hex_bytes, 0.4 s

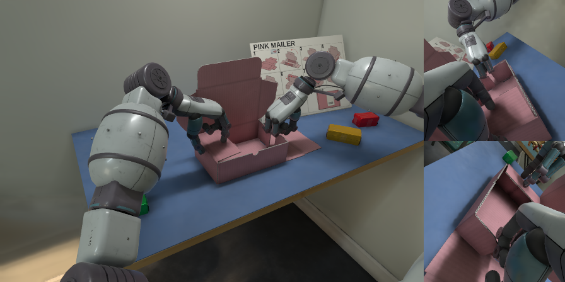R 212 500 804, -4 98 22, -90 6 -42, 0, tips 24 25 133, 27 39 99, 9 44 101. L 1 444 682, 17 98 10, -86 20 -47, 32, tips 22 -22 153, 21 -94 155, 9 -54 93. Base. Camera 541, 0 54 84, 100 0 0

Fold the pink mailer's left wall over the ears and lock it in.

800800800800800800FFF80080080082D81F8707D77F28237FD7D89B0536803805B8F8008008008037F37FD800800800800800800
